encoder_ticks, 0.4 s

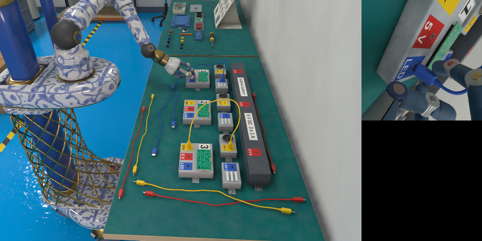R joints -75 67 -41 122 15 -34 50, 544 223 51, 81 5 -59, 59 -1 81, 35, tips 0 29 103, 21 12 147, -21 12 147. Torso joints 591. Base. Camera 583 -1094 780, -6 79 -61, 100 6 -2
1195,2811,1577,3440,2222,1663,2622,35,0,29,103,21,12,147,-21,12,147,591,0,0,2048

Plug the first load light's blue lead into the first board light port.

1187,2783,1566,3448,2215,1679,2612,34,0,29,103,20,12,147,-20,12,147,591,0,0,2048
